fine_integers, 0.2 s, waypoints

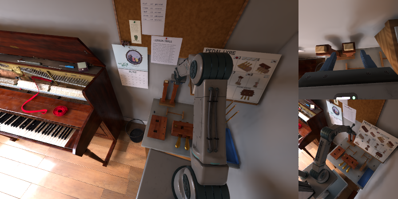R 723 146 335, 55 2 -84, 6 -100 2, 66. Base. Camera -2 172 920, 62 18 -76, 28 -96 0
72337,14604,33495,30098,984,8951,6563,0,0,0

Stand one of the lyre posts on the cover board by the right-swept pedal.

74832,14282,34774,30333,1082,8551,6563,-1,0,1
